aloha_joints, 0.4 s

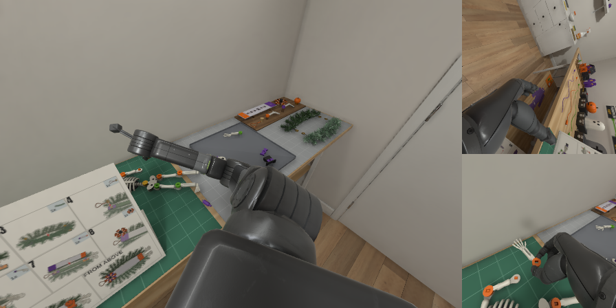R joints 27 43 -14 102 8 -94 103, 529 -451 72, 48 6 -87, 12 -99 0, 7, tips 15 32 124, 15 62 125, 6 45 63, -10 43 56, -22 41 51. L joints -19 33 38 111 21 -44 137, 404 609 102, 100 0 -6, 3 -82 57, 96, tips 15 12 123, 21 -106 124, 4 -106 125, -13 -107 122, -28 -104 102. Torso joints 318. Base. Head -69 41. Camera 32 -78 555, 25 -70 -66, -93 -36 2
[-0.327, 0.575, 0.664, 1.932, 0.361, -0.765, 2.395, 1.00, 0.015, 0.012, 0.123, 0.021, -0.106, 0.124, 0.004, -0.106, 0.125, -0.013, -0.107, 0.122, -0.028, -0.104, 0.102, 0.475, 0.753, -0.248, 1.777, 0.134, -1.633, 1.792, 0.07, 0.015, 0.032, 0.124, 0.015, 0.062, 0.125, 0.006, 0.045, 0.063, -0.010, 0.043, 0.056, -0.022, 0.041, 0.051, 0.318, 0.000, 0.000, 0.000, -1.207, 0.718]

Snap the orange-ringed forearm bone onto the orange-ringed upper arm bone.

[-0.327, 0.574, 0.663, 1.930, 0.361, -0.762, 2.394, 1.00, 0.015, 0.012, 0.123, 0.021, -0.106, 0.124, 0.004, -0.106, 0.125, -0.013, -0.107, 0.122, -0.028, -0.104, 0.102, 0.468, 0.689, -0.319, 1.715, 0.063, -1.564, 1.843, 0.00, 0.016, 0.048, 0.118, 0.018, 0.045, 0.119, 0.006, 0.045, 0.063, -0.010, 0.043, 0.056, -0.021, 0.041, 0.051, 0.318, 0.000, 0.000, 0.000, -1.207, 0.717]
